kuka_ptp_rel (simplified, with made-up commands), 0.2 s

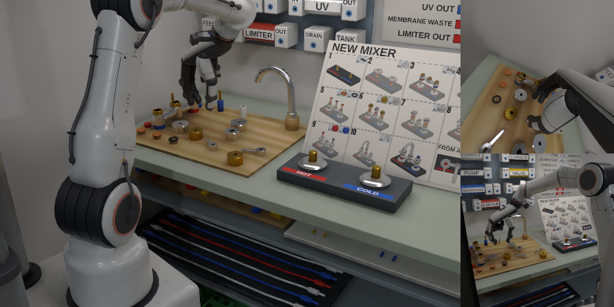R joints -21 18 90 18 72 -101, 558 335 101, -1 -1 -100, 5 100 -1, 46, tips 21 33 177, 34 100 178, 9 100 178, -14 57 94, -30 56 84. Torso joints 387. Base. Camera -274 -738 587, 59 68 -43, 74 -67 -4

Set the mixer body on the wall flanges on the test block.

PTP_REL {A1 -2.59, A2 5.00, A3 -7.15, A4 -2.67, A5 6.25, A6 -5.29}
